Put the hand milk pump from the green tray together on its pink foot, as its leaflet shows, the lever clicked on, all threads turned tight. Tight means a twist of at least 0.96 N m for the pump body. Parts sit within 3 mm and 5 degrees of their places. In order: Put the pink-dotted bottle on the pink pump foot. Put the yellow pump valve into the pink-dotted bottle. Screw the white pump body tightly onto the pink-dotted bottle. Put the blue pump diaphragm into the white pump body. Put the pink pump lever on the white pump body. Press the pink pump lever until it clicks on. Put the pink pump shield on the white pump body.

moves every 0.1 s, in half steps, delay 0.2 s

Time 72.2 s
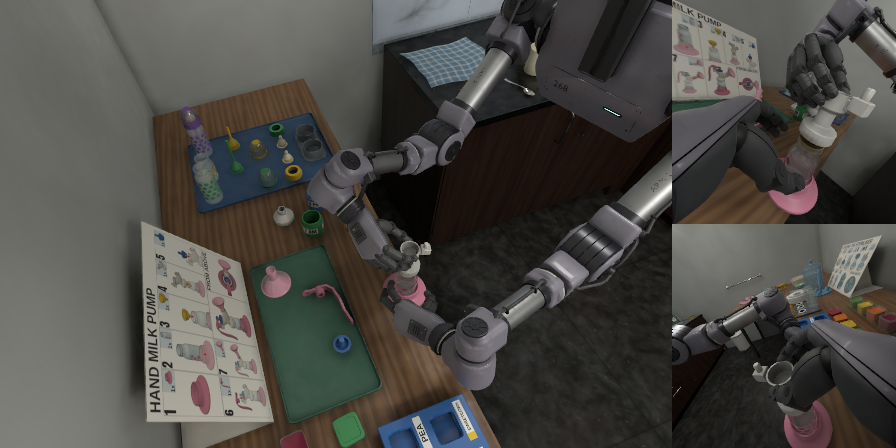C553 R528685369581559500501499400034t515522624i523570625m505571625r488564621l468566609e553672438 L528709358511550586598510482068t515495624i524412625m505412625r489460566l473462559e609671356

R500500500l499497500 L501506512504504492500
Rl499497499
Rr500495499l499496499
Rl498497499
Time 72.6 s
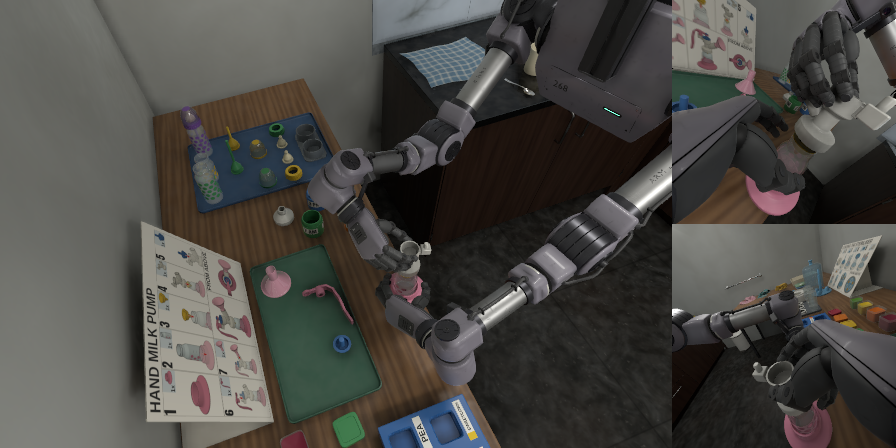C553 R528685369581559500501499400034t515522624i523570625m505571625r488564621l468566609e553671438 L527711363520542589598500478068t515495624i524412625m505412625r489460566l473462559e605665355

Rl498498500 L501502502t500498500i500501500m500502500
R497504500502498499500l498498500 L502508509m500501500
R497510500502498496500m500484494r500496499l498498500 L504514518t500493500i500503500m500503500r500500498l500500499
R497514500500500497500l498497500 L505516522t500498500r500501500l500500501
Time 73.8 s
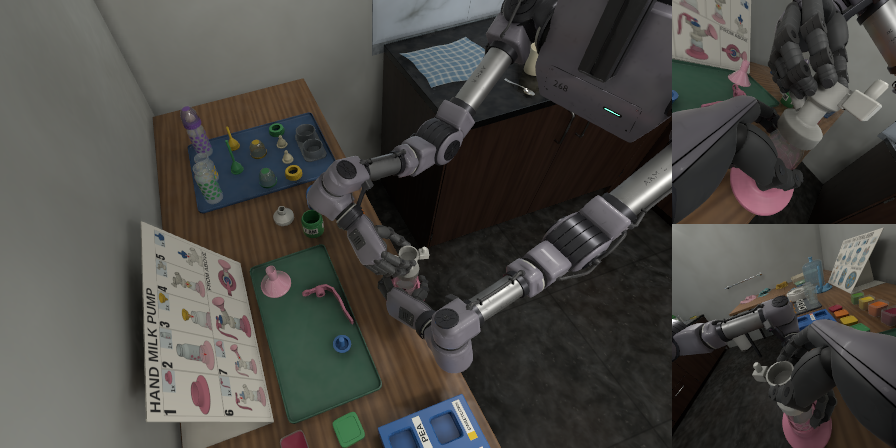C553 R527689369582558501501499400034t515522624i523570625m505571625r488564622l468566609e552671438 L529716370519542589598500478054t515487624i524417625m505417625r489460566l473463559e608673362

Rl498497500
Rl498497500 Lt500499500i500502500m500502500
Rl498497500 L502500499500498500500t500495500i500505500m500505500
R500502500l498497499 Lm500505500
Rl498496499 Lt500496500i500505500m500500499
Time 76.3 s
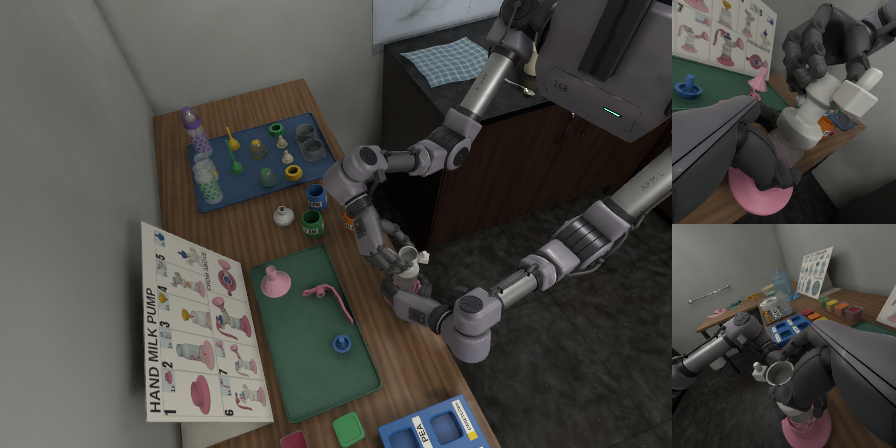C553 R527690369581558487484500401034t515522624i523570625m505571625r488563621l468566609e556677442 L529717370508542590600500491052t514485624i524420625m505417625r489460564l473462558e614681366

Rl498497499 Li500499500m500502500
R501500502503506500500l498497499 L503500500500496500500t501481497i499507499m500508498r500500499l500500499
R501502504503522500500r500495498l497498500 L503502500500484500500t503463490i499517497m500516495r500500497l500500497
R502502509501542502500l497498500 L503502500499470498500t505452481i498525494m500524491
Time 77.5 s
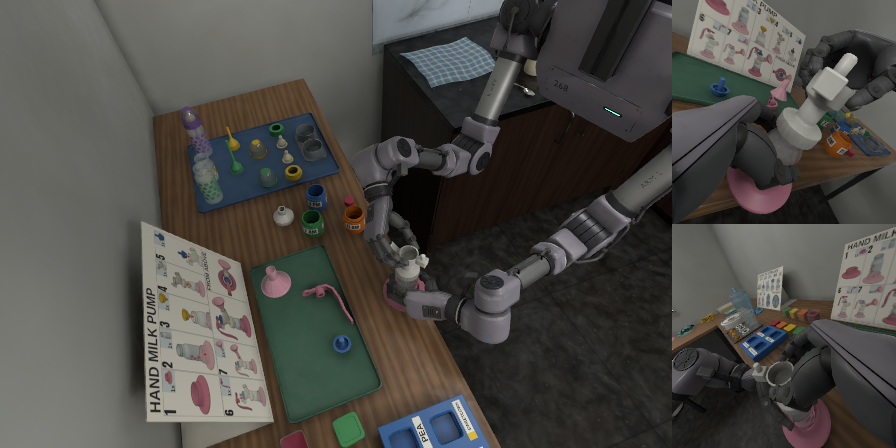C553 R528690369561558446434500425034t515522624i523570625m505571625r488564621l468567609e581694449 L528716370472542586595500531047t513483624i523422625m505420626r489460562l473462556e631696384

R498500497500478500500l497497500 L499500498501516502500t500502501i500498500m500497500
R495500494503460500500l497497500 L496500498500530500500t500502500i500497500
R494500492503442500500l497497500 L493498498500542500500i500498500
R493498491500434500500t506544480l497497500 L493498498500548500500i500499500m500501500
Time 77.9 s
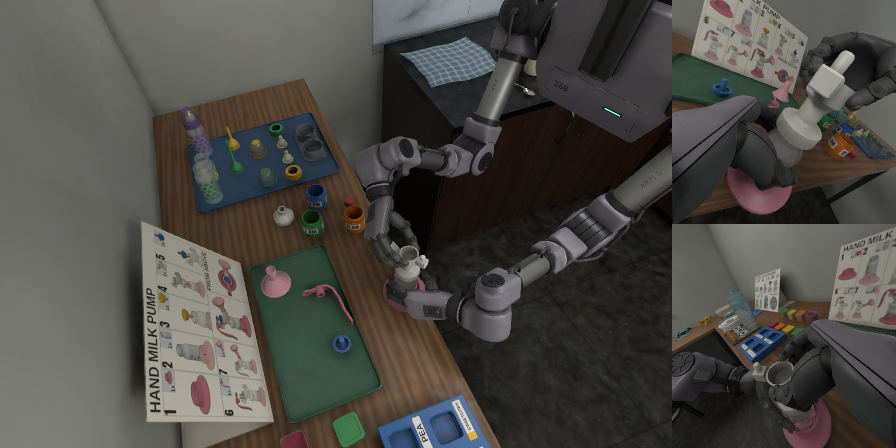C553 R528690369566558452442499419034t515522624i523570625m505571625r488564621l468566609e574691449 L529717370477542588597500525051t513485624i523420625m505418626r489460563l473462556e628694379

R494498492500434500500l497497500 L496498498500548500500t502498500i500502500m500502500r500500503l500500504
R498498494500444500500l497497500 L497498500500540500500t502500501i500505500m500505500
R499498496500460500500l497497499 L499498498500530500500m500505500
R502500499500476500500l497497499 L500500500500518500500i500505500m500505500
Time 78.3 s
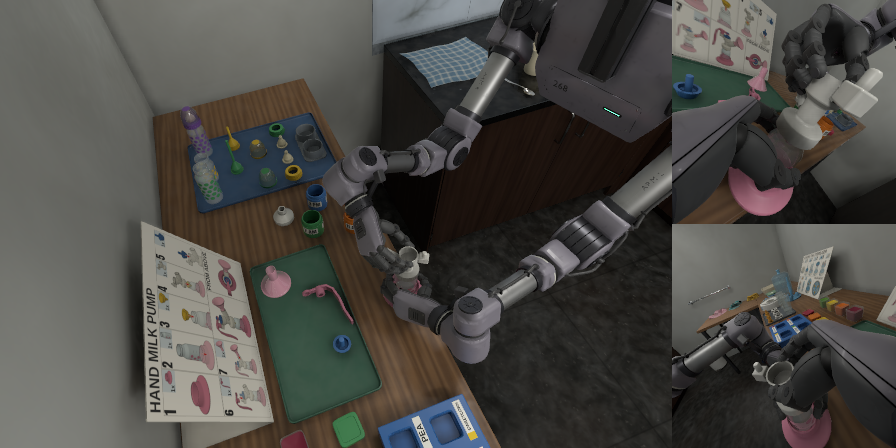C553 R527690369581558488485500401034t516522624i523570625m505571625r488563621l468566609e556677442 L529717370508542590600500491051t514486624i523420625m505418626r489460564l473462558e614681366

R500500500501490502500l497498500 Li500501500m500501500
R501500502501506502500r500496499l497499500 L503500500499496498500t501480497i499508499m500508498r500500499l500500498
R501500504501522502500l497498500 L503500500499486498500t502461489i499517496m500516494r500500497
R502502509503542500500l497498500 L504502502500470500500t504451481i498525493m500524491l500500497
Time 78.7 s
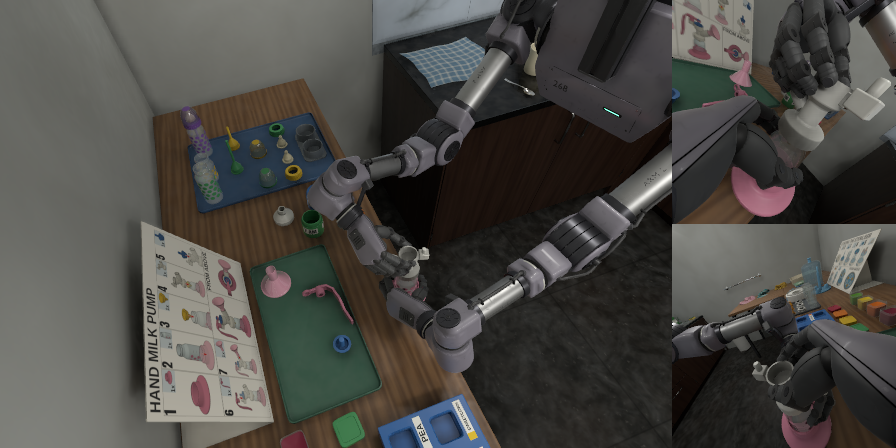C553 R527689369582558500500500400034t516522624i523570625m505571625r488563621l468566609e553672439 L529716370518542589598500480050t516487625i523422626m505421626r489460566l473462560e610676363

R503502510502558499500r500495498l497497500 L504502502500458500500t505456484i498524494r500500497
R506502511500566500500l497497500 L507502502500452500500t506458485i498525494m500525492r500500497l500500498
R505500509500564500500r500494498l497497500 L506500501501452502500t504469491i499518496m500519495r500500498
R503500508499556498500l497497499 L504500499501458502500t501489498i500506499m500506499r500500501l500500501
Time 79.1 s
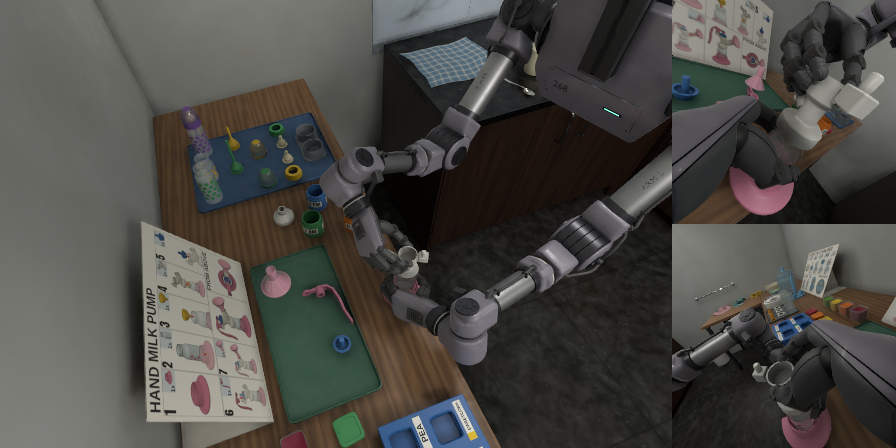C553 R527690369577558473466500406034t515522624i523570625m505571625r488564621l468567609e567687447 L529717370496543590600500504044t514481624i523423625m505421625r489460562l473462557e623690374

R502500506499544498500l497497499 L502500499500468500500t500500499i500499500m500499500r500500502
R502498503502526499500l497497500 L500500500500482500500t499500500l500500501
R500498500l497498500 L499498498501492502500
R498500497501492502500l497497500 L499498498501504502500t500499500i500499500m500499500
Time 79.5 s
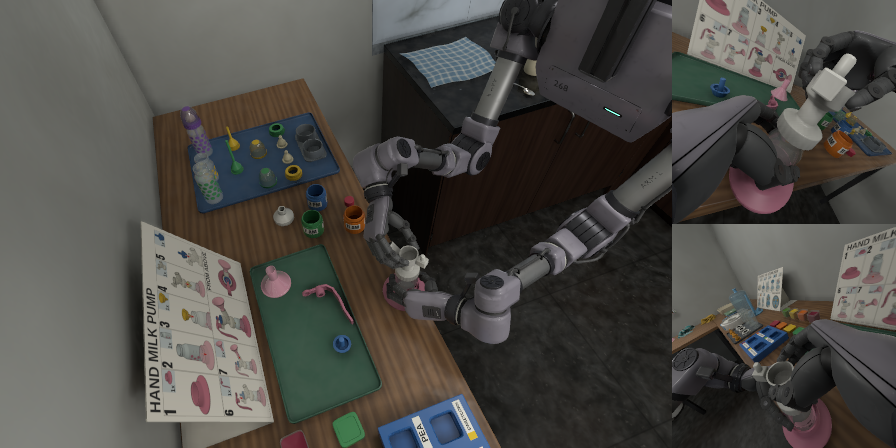C553 R528690370561557446434499425034t515522624i523570625m505571625r488564621l468567609e581694449 L529717370472543586595500531047t514483624i523422625m505420626r489460562l473462557e631696384

R496500495500478500500l497497500 L497500500500516500500t500501500i500497500m500497500
R495500494500458500500l497498500 L494500499500530500500t500502500i500497500
R494500492501442502500r500495499l497498500 L493500498500542500500t500502500i500498500m500499500
R493498491502436499500l497498500 L493498495500546500500i500501500m500501500
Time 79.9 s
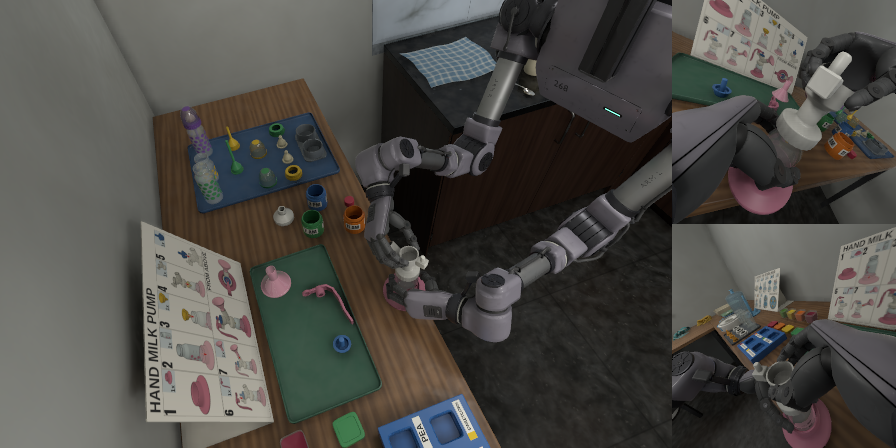C553 R528690369566558452442500419034t516522624i523570625m505571625r488563621l468566609e574691449 L529717370478542588597500524051t514485624i524420625m505418626r489460563l473462557e628694379

R495498491502436499500r500497499l497498500 L496498495500546500500t502498500m500502500r500500504l500500502
R498498494500446500500r500498499l497498500 L497498500500540500500t501499500i500505500m500505500
R500498497500458500500l497497500 L497498500500532500500t501500500i500505500m500505500
R500500500500474500500m500484494r500496499l497497500 L500498500500520500500i500505500m500505500
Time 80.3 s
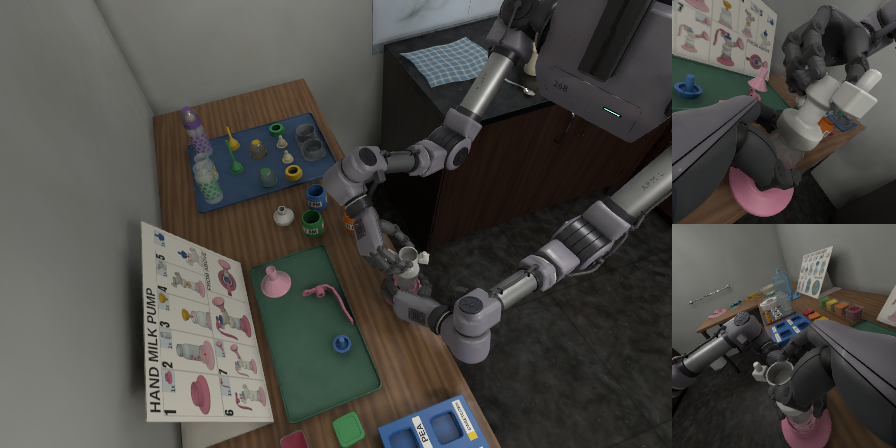C553 R527690368581558487485500401034t516522624i523570625m505571625r488563621l468566609e556677442 L529717370508542591600500491052t514486624i523420625m505419626r489460565l473462558e614681366

Rt505544481r500495498l497497500 Lt500498500i500501500m500501500
R501502502501508502500l497497499 L503502500497494500500t501479497i499507499m500508498r500500498l500500499
R501502504503522500500r500496499l497497499 L503502500497484500500t502461490i499517497m500516495r500500497l500500497
R502502509502540499500l497497500 L506502501500470500500t505452482i498524493m500524491r500500497
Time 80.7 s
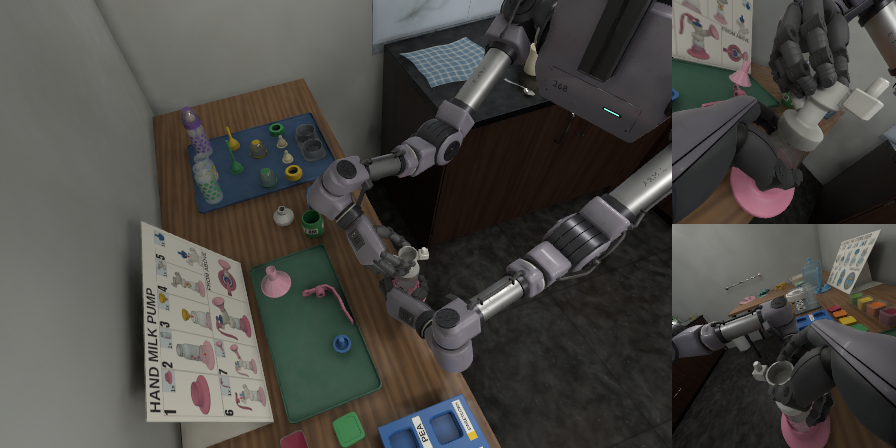C553 R527689369582558499500499400034t516522624i523570625m505571625r488563621l468565609e553673439 L529716370518542589598500480049t515487624i523423626m505422626r489460566l473462559e610676363

R502502509500558500500r500495498l497498500 L504502499502458499500t505457484i498524494r500500497l500500498
R506502511502566499500r500496498l497498500 L507502502502452499500t505459486r500500497l500500498
R507500509502564499500m500484495r500495498l497497499 L507500502501454502500t504470492i499517497m500518495r500500498
R505500509500554500500r500494498l497497500 L503500500501460502500t501489498i500506499m500507499r500500501l500499500
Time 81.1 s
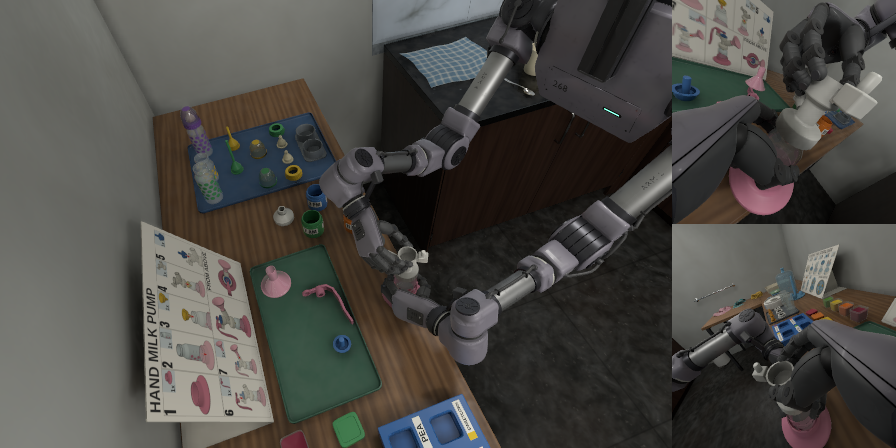C553 R527690369576558472466499406033t515522624i523570625m505571625r488564621l468567609e567687448 L529717370496543590600499505043t514481624i523424625m505422625r489460562l473462556e623690374

R502500506500542500500l497497500 L502500499500468500500t500500499i500499500m500499500r500500502l500500501
R500498503500524500500l497497500 L500500500500482500500
Rl497497500 Lt501500500
Rl497497500 Lt500500501i500499500m500499500
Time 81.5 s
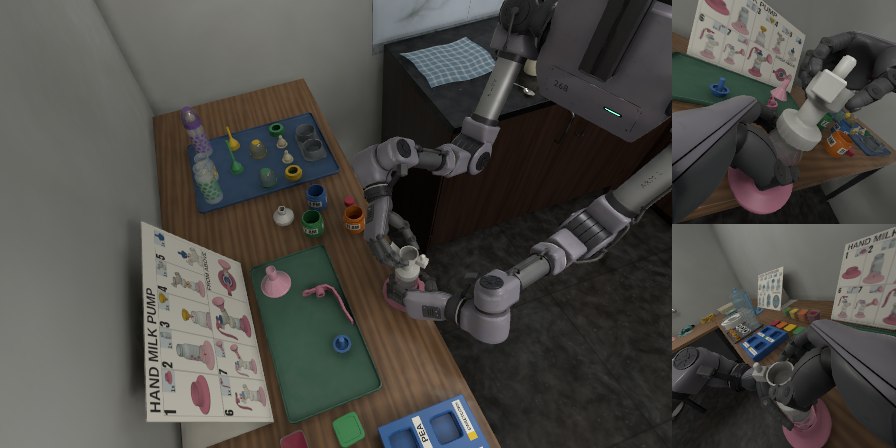C553 R528690370561558446434499424034t515522624i523570625m505571625r488564621l468567609e581694449 L528716370472543586595500531047t513483623i523422626m505420626r489460563l473462556e631696384

Rl497497500 Lt500502501i500497500m500497500
Rl497497499 Lt500502500
Rl497497499
R500500500502502499500l497497500 L500500500500498500500m500501500
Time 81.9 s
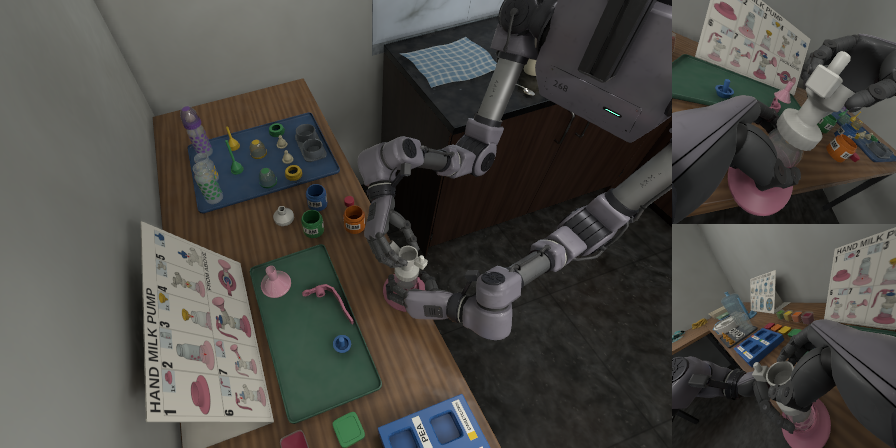C553 R528690369561558445433499426034t515522624i523570625m505571625r488563621l468566609e581694449 L528716370471542586595500532051t514486624i523420626m505418626r489460563l473462556e631696384

Rr500495499l497499500
R502500499500492500500l497498500 L500500500500506500500t500499500
R500500497500478500500r500496499l497498500 L498500501500516500500
R495500494501458502500r500498499l497498500 L496498498500530500500
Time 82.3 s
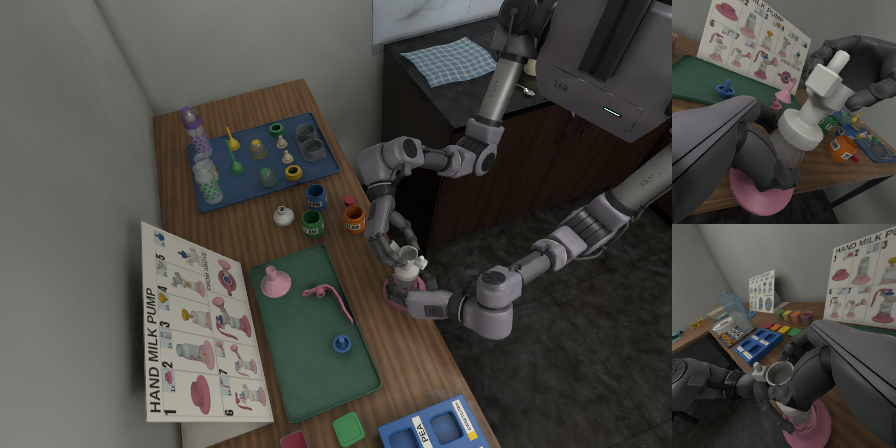C553 R528690369561558445433500426034t516522624i523570625m505571625r488563621l468566609e581694449 L528717370471542586595500533053t514487624i524419626m505418626r489460563l473462556e631696384

R491500492501444502500l497498500 L493498498500542500500
R493500491502436499500r500497499l497498500 L493498495500548500500
R494500492502436499500r500495498l497498500 L495498497500546500500t501498501i500502500m500502500r500500503l500501504
R498498494500446500500m500484494l497498500 L496498498500540500500t501500501i500505500m500506500
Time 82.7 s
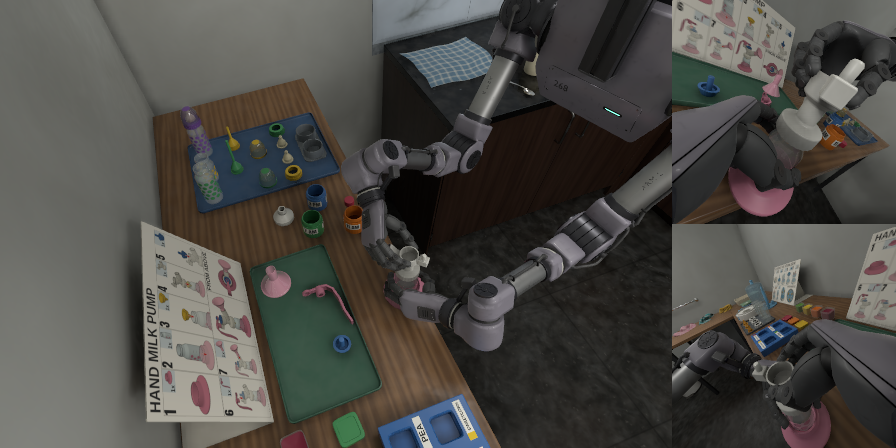C553 R528690369575558469462500407034t516522624i523570625m505571625r488563621l468566609e563685446 L529717370493542590600500508053t514487624i524419626m505418626r489460563l473462556e621688372

R499498496500458500500t504544480l497498500 L499498498500532500500
R500500497500476500500l497498500 L502498499500518500500i500505500m500501500
R500500500500490500500l497498500 Lt500489499m500504499l500500499
R502502503501506502500l497497500 L503502500500496500500t502470494i499512498m500513496r500500497l500500498
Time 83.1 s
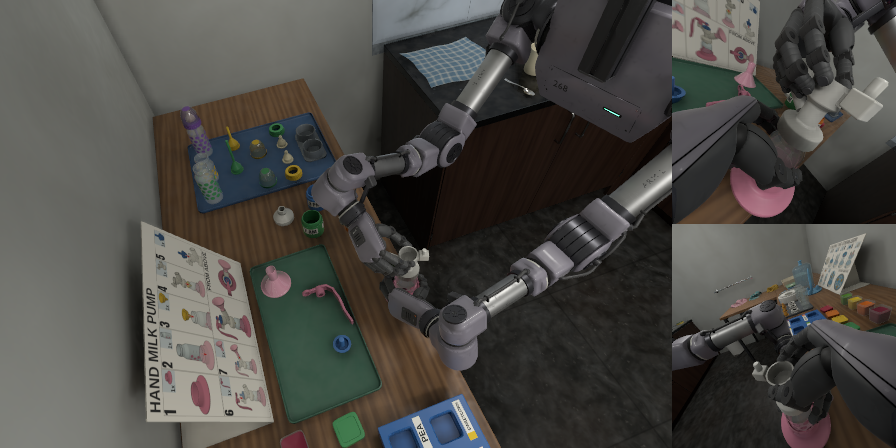C553 R527690368582558499498500400034t516522624i523570625m505571625r488563621l468566609e553672439 L529716370517542589598500481050t515488625i523423626m505422626r489460566l473463560e609675363

R501502504501522502500l497497500 L501502502500484500500t504454484i498522494m500522492l500500497
R501502507500542500500t505544481l497497500 L503502500499470498500t505454483i498524494m500524491r500500497
R503502510502558499500l497497499 L506502501499458498500t505457484i498524493m500525491r500500497l500500497
R506502511502564499500l497496499 L507502502500452500500t505462487i498522494m500524492
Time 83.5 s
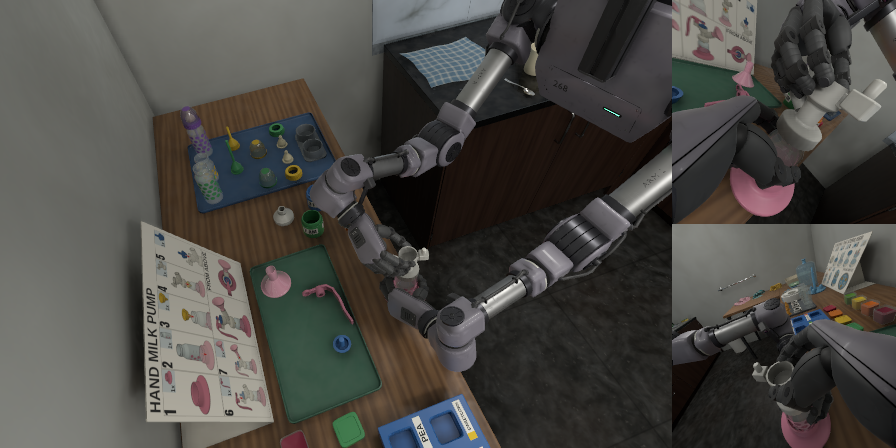C553 R527690368581558491489500401034t514522624i523570625m505571625r488564621l468567609e558679443 L528716370511542590599500488044t514482624i523424625m505422625r489460563l473463557e616683367

R506500508500566500500l497497499 L506500501501452502500t504472493i499516497m500517496
R506500508500556500500l497497500 L504500499501460502500t501490499i500505500m500506499r500500501l500500501
R502500506500544500500l497498500 L503500500500468500500t500499500i500499500m500499500r500500502
R500500503500526500500l497497500 L500500500502480499500t501500500
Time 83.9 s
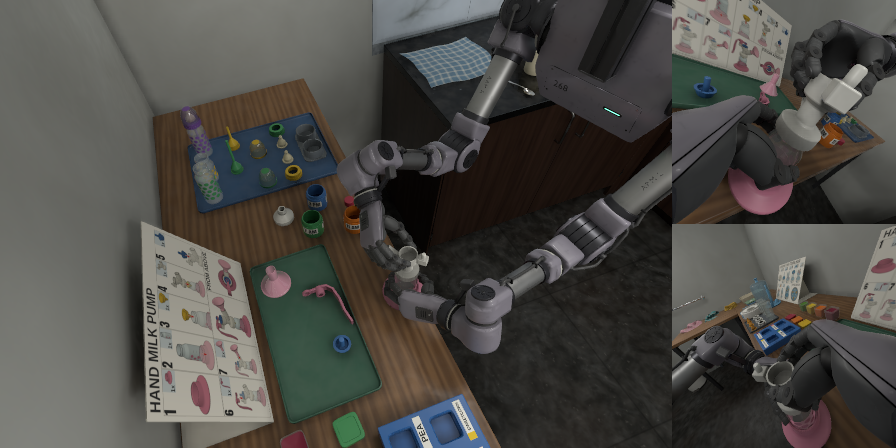C553 R528690369568558455445500416034t514522624i523570625m505571625r488564621l468567609e576693449 L529716370481543588598500521045t514483624i523424625m505422626r489460561l473463555e629695380

Rt506544481l497497500 Lt500501500i500500499l500500501
R499500498502492499500l497497500 L500500497500504500500i500499500m500499500
R498500497502478499500l497497500 L499500498500516500500t500502500i500497500m500497500
R495500494501458502500l497497500 L494500499500530500500t500503500i500496500m500496500
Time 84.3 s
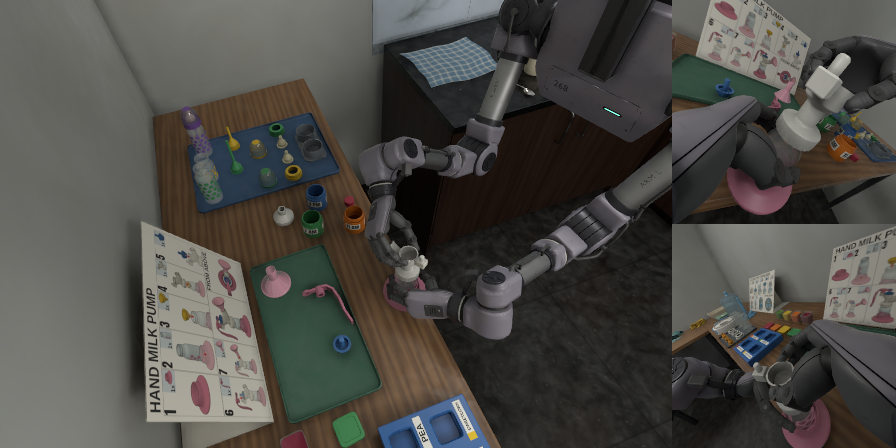C553 R528690369561558445433500426034t515522624i523570625m505571625r488564621l468567609e580694449 L528716370471542586595500532049t514485624i523422625m505420626r489460563l473463557e631696384

R494500492501444502500l497497500 L493498498500540500500t500503500i500498500m500498500
R494500492502436499500l497497500 L493498498500546500500m500501500
R495500494500436500500l497497500 L496498498500548500500t501498500i500502500r500500503l500500503
R498498494500444500500l497497500 L497498500500540500500t502494500i500505500m500505499
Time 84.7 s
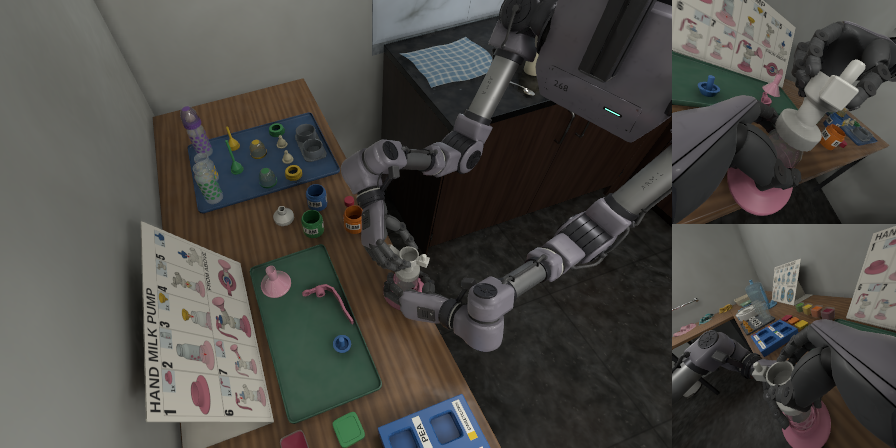C553 R528690369575558469462500408034t516522624i523570625m505571625r488563621l468566609e564685446 L528717370493542590600500508055t513487624i524418625m505417626r489460563l473463557e621688372

R499498496500458500500r500496499l497497499 L499498498498530501500t501495500m500506499
R500500497500474500500l497497499 L500500500500518500500t501501500i500505500m500505500r500500501
Rl497498500 L500500500500508500500t500492499m500503499
R501500502503508500500l497499500 L502500499500496500500t501472494i499512498m500511497r500500498l500500498
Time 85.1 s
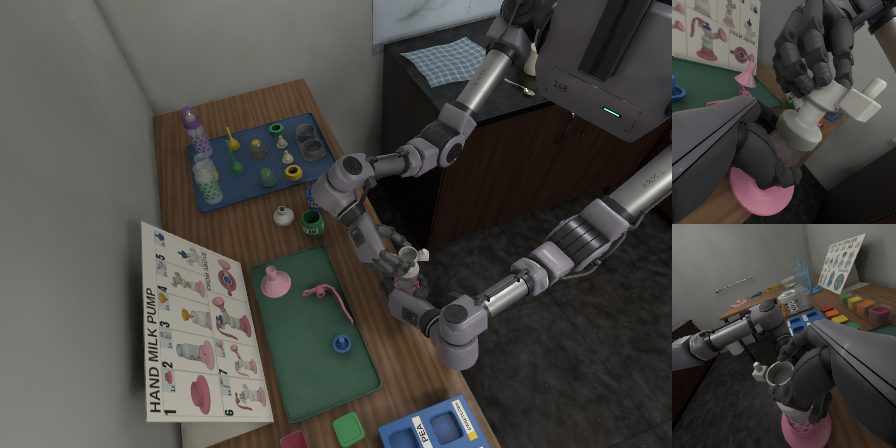C553 R527690369582558498498499400034t516522624i523570625m505571625r488563621l468565609e553672439 L529716370517542589598500481048t515485624i523422625m505421625r489460566l473463560e609675363

R501500504503522500500l497498500 L503502500500484500500t503455485i498520495m500519494r500500497
R502502509500540500500l497498500 L506504501499470498500t505453482i498523494m500523492r500500497l500500497
R503502510500558500500l497497500 L506502501499458498500t505456483i498524494m500525492r500500497
R506502511502566499500l497497500 L506500501500452500500t505460486i498522495m500523493r500500497l500500498
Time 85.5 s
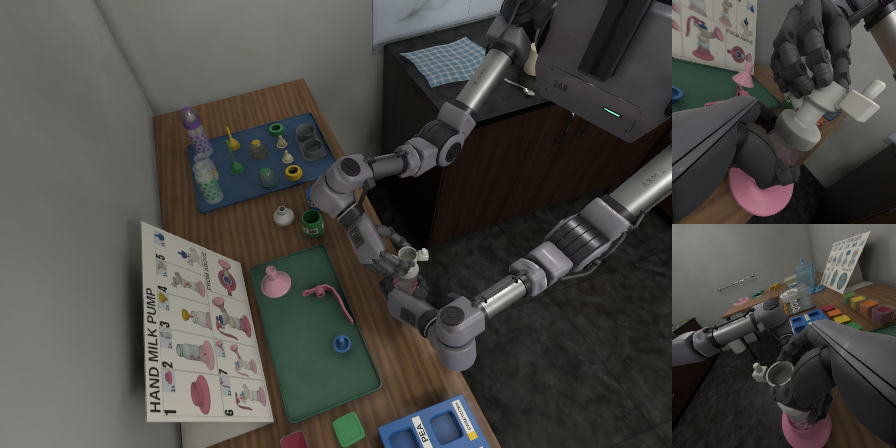C553 R527690368581558491489500401034t514522624i523570625m505571625r488564621l468567609e558679443 L529716370511542590599500487043t514481624i523424625m505421625r489460564l473463558e615683367

R507500509502564499500l497497499 L506500501501452502500t504471492i499516497m500517496r500500498
R503500508500554500500t507544481l497497499 L504500499501458502500t501490498i500506499m500506499r500500501l500499500
R503500508500542500500l497497500 L502500499501468502500t501500500i500499500m500500499r500500502l500500501
R501500504500528500500l497498500 L500500500502480499500m500499500
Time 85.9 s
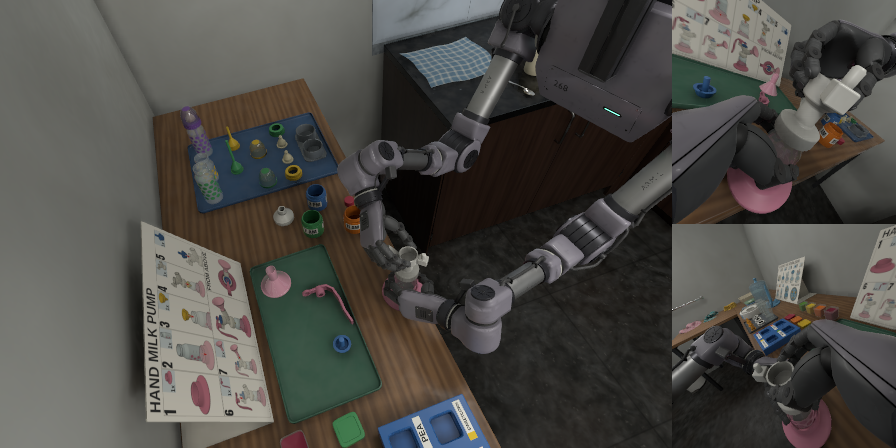C553 R528690369568558456445500416034t514522624i523570625m505571625r488564621l468567609e576692449 L529716370481543588598500521044t514481624i523423625m505421625r489460560l473463556e629695381

R500500500l497497500 Lt500499500
R498500497502494499500l497497500 L498500497500504500500t500499500i500499500m500499500
R498500497502478499500l497497500 L498500497501514502500t500502500i500498500m500497500
R496500495502458499500l497497500 L496500498500530500500t500503500i500497500
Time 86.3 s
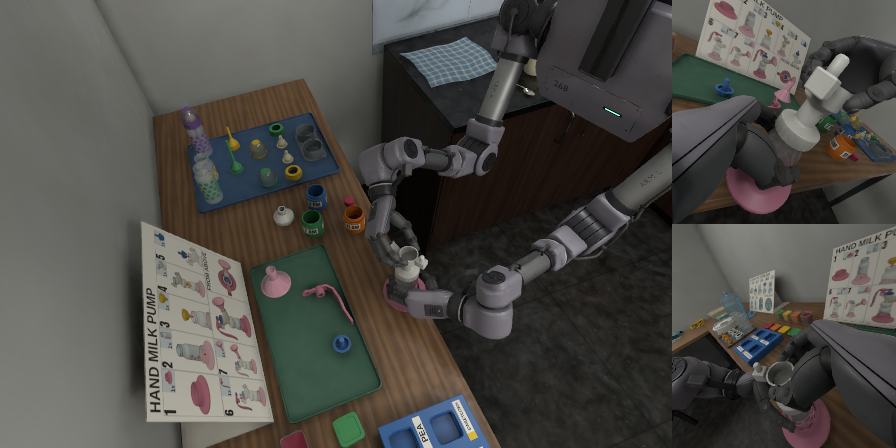C553 R528690369560558445433499426034t515522624i523570625m505571625r488564621l468567609e581694449 L528716370471542586595499532048t514483624i523422625m505419625r489460562l473463557e631696384

R494500492501442502500l497498500 L494498499500542500500i500498500m500499500
R493500491500434500500l497498500 L492496496500548500500m500501500
R495500491502436499500l497498500 L495498497500548500500t501498500i500502500r500500504l500500503
R498498494502444499500r500497499l497498500 L499498498500540500500t501500500i500505500m500505500
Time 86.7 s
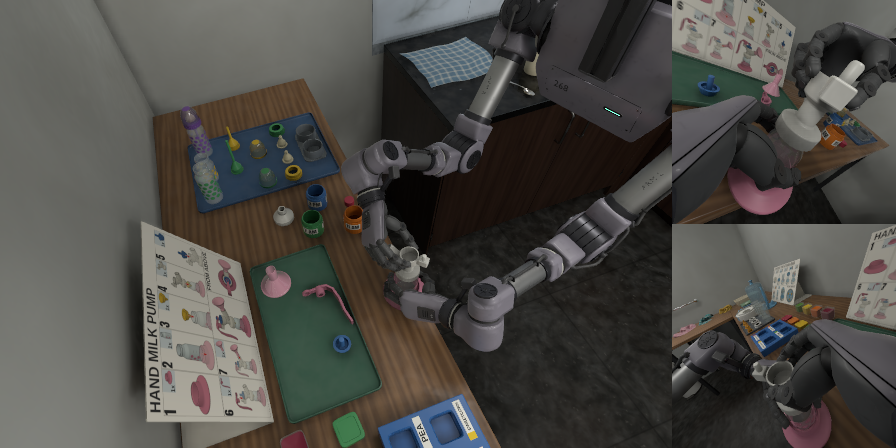C553 R527690369575558469462500408034t516522624i523570625m505571625r488563621l468566609e564685446 L528717370492542590600500508053t514486624i524419625m505417625r489460562l473463557e621688372

R498498497500458500500m500485495r500497499l497498500 L499498498498530501500m500505500
R502498499500474500500r500497499l497498500 L501500502498518501500i500505500m500505500
Rt504544481r500497499l497498500 L501500502500508500500t500499500i500501500m500500499
R501500502501508502500r500497499l497497500 L503502500500496500500t501480497i499508498m500507498r500500498l500499499
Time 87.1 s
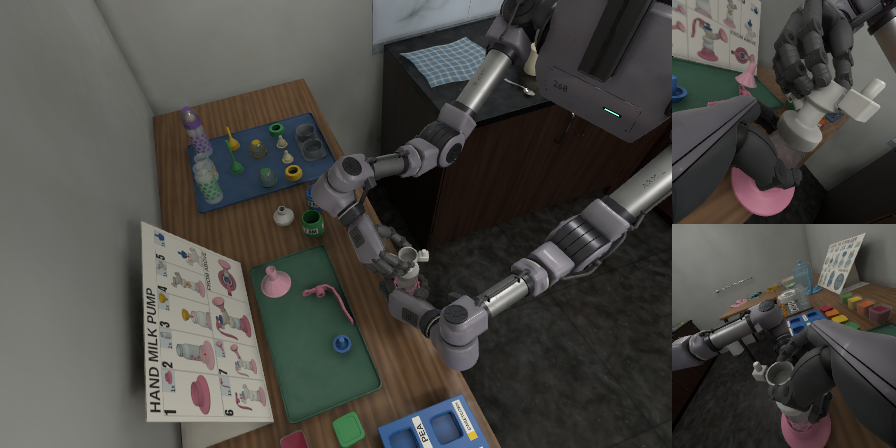C553 R527690369582558498498500400034t516522624i523570625m505571625r488563621l468565609e553672439 L529716370517542589598500481051t515487624i523422626m505421625r489460566l473463560e610675363

R501502504501524502500l497497500 L503502500500484500500t502462490i499517496m500516495r500500497l500500497
R502502509500542500500r500496499l497497499 L506502501499470498500t504451482i498524494m500523493r500500497
R503502510502558499500r500495498l497496499 L506500501500458500500t505456484i498524494r500500497l500500498
R506502511502564499500t506544481l497497499 L506500501501452502500i498525493m500525492r500500497l500500498
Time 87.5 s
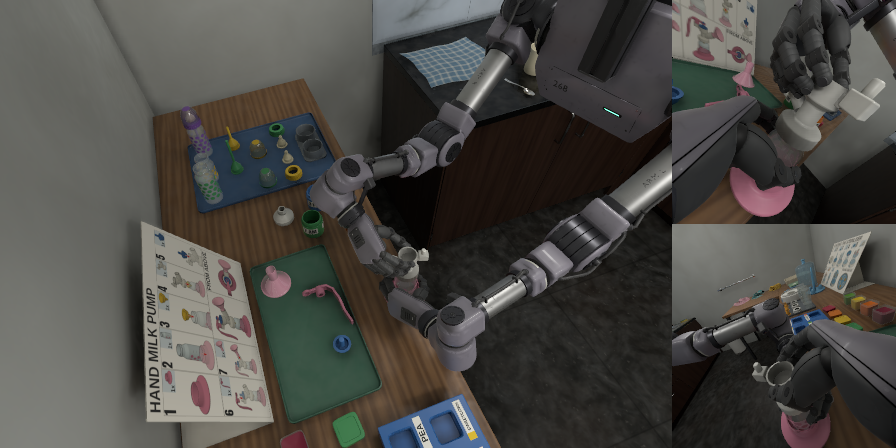C553 R527690368581558490488500401034t515522624i523570625m505571625r488564621l468566609e558679443 L529716370511542590599500488044t514482623i523424625m505422625r489460564l473462558e616683367

R506502511500564500500l497497500 L506500501502452499500t504468491i499518496m500519495r500500498
R503500508500554500500l497497500 L503500500502460499500t501489498i500506499m500507499r500500501l500501500
R502500506502544499500l497497500 L502500499501468502500t500500499i500499500m500499500r500500502l500500501
R500500503502526499500l497497500 L500500497501482502500t500500499
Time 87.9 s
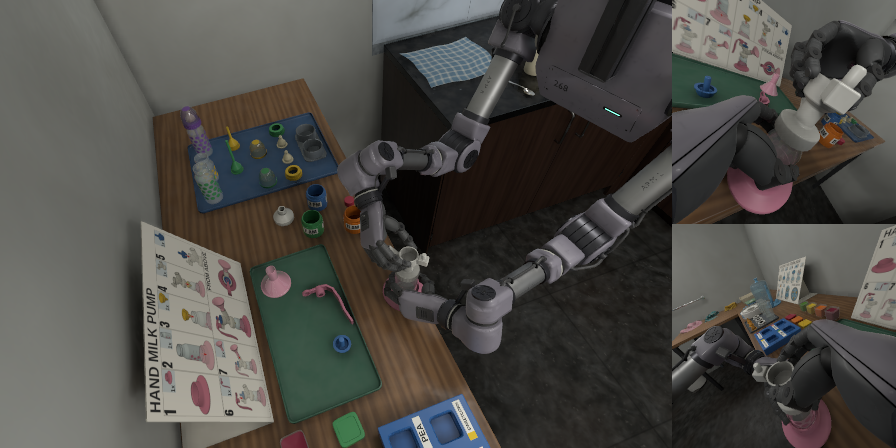C553 R528690369568558455445499416034t515522624i523570625m505571625r488564621l468567609e576693449 L529716370480543588598499522044t514482624i523424625m505421625r489460561l473463555e629695381

R500500500500510500500t507544481l497497500 L499500498500492500500t501500500i500499500m500499500
R499500498500492500500l497497500 L499498498500504500500
R498500497501478502500l497497499 L497498500501516502500t500502501i500498500m500498500
R495500494503458500500l497497499 L496500498500530500500t500501500i500498500
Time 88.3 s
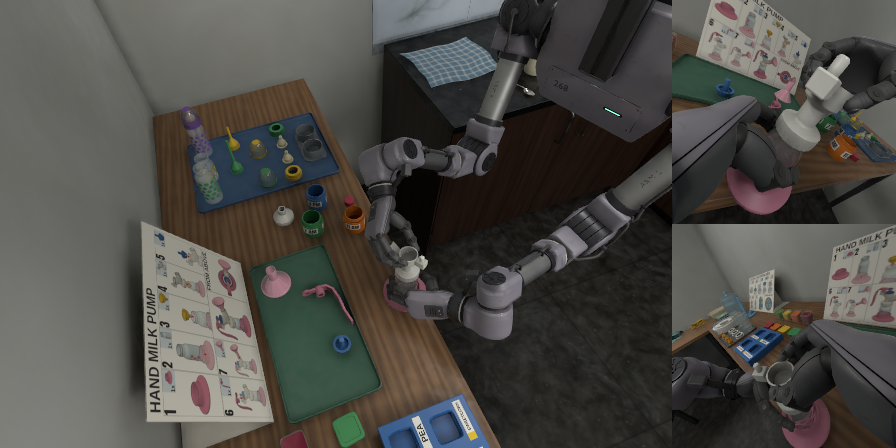C553 R528690369561558445433500426034t515522624i523570625m505571625r488564621l468567609e581694449 L528717370471542586595500532049t514485623i523422625m505419625r489460563l473463556e631696384

R494500492502442499500r500496499l496498500 L493500498500542500500
R492500493500436500500r500496499l496499500 L493498498500546500500m500501500
R495498494500436500500t505544481r500496499l496499500 L496498498500548500500t501500501i500502500r500500503l500500503
R498498494502446499500r500496499l496498500 L498498497500540500500i500505500m500505500
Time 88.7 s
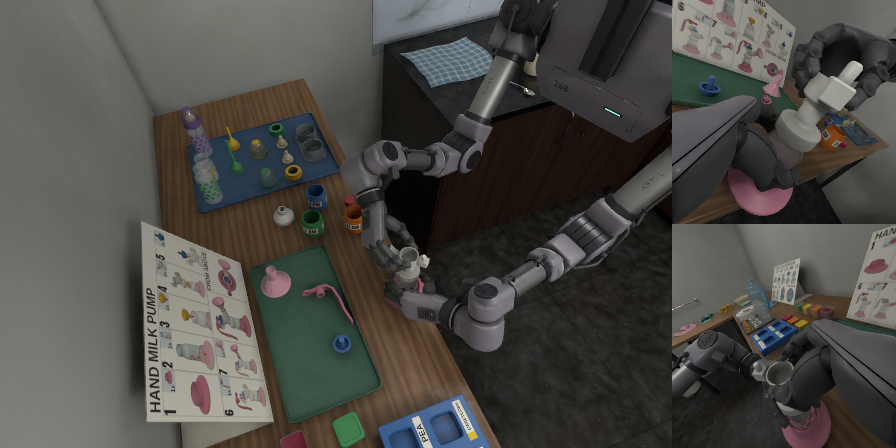C553 R528691369575558469462500407034t516522624i523570625m505571625r488563621l468566609e564685446 L528717370493542590600500508053t514487624i523420625m505418625r489460563l473463556e621688372

R498498494500458500500r500496499l496498500 L498498497498532501500
R500498497500474500500r500497499l496498500 L501498502498520501500i500501500m500505500
R500498500501488502500l496498500 L501498502500508500500t500490499i500504500m500503500
Rl496498500 Lt502470494i499513498m500511497r500500498l500500498
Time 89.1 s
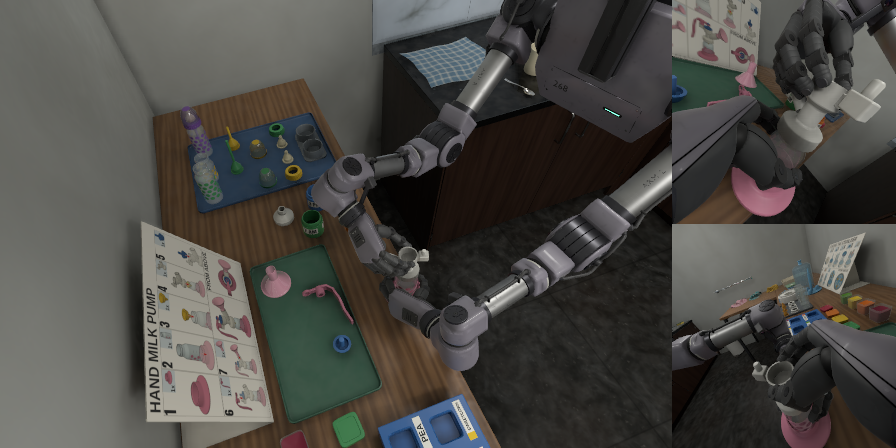C553 R527690368582558498498499400034t516522624i523570625m505571625r488563621l468566609e553672439 L529716370517542589598501481050t515488625i523423625m505422625r489460566l473463559e609675363

Rr500497499l496498500 Lt504455485i498522495m500519494r500500497
Rr500497499l496498500 Lt504452482i498524493m500522492l500500497
Rr500497499l496498500 Lt504454483i498525493m500524492r500500497
Rt505544481l496498500 Lt504458485i498523494m500523493r500500497l500500498
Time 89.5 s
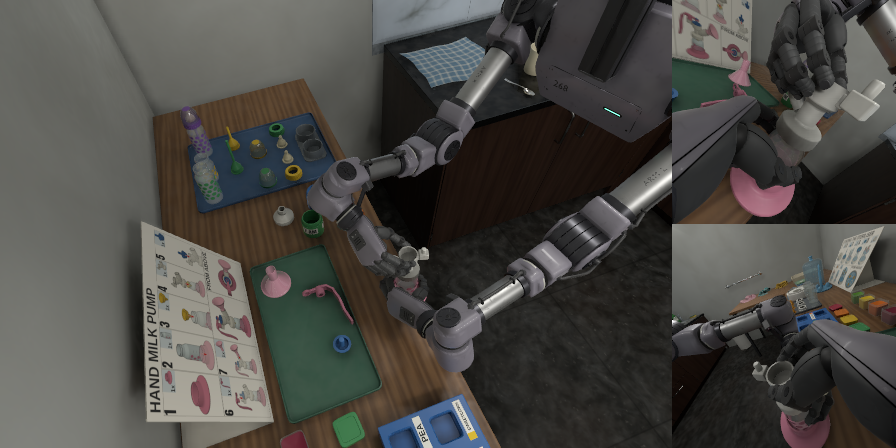C553 R527690369581558501501500400034t516522624i523570625m505571625r488563621l468566609e552671438 L529716370518542589598500479045t515483624i523424625m505422625r489460563l473463558e609675362

R500500500502500499500l496498500 Lt503463489i498520496m500519495l500500498
R501500502502510499500l496498500 L502500499500494500500t502469492i499516497m500516496r500500497l500500498
R501500504500524500500l496498500 L502500499500484500500t502474494i499514498m500514497l500499498
R503504508501542502500t505544481r500496499l497498500 L504502502499470498500t502478495i499512498m500512497r500499497l500499498
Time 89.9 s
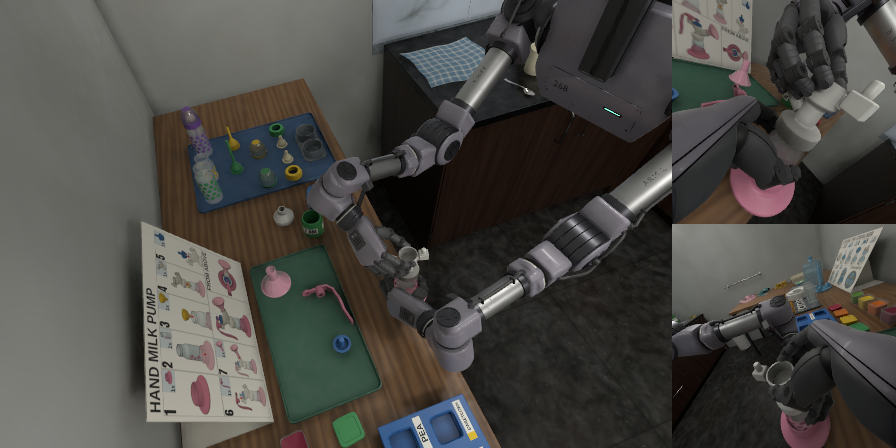C553 R527690368582558500500500400034t515522624i523570625m505571625r488563621l468566609e553673439 L529716370518542589598500480045t515483624i523424625m505422625r489460560l473463555e610676363

R503502510503558500500r500495498l497497500 L504502502502458499500t502481496i499511498m500511497l500499498
R506502511502564499500l497497500 L507500502503452500500t503482497r500499498l500499498
R505502509499564498500t506544481l497497500 L506500501501454502500t502485498i499509499m500510498
R503500508499554498500l497497500 L503500500500460500500t501495500i500503500m500503500r500500501l500500501
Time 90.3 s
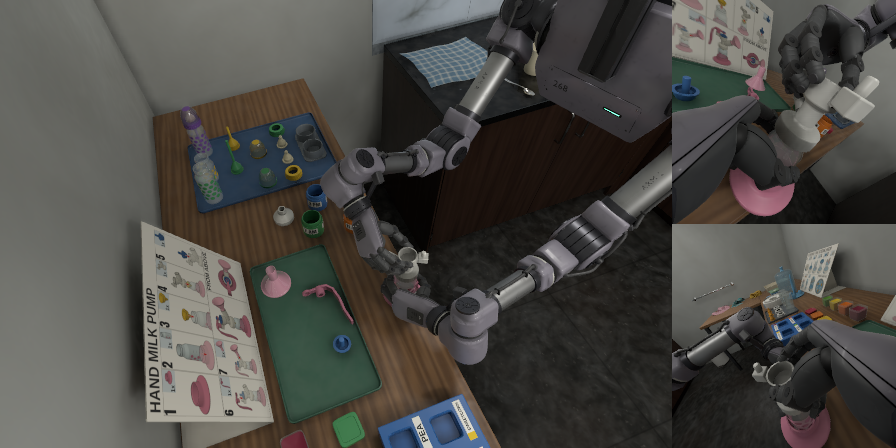C553 R527690369576558472465500406034t514522624i523570625m505571625r488564621l468567609e567688448 L528717370496542590600500505046t513483624i523424626m505422625r488459557l473461552e624691374

R502500506500542500500l497497499 L502498499500468500500t500501500i500499500m500499500
R501500502501526502500l497497499 L502498496500480500500
Rl497497500 Lt500501500i500498500m500498500
R498500497500492500500l497498500 L499500498501506502500t500501500
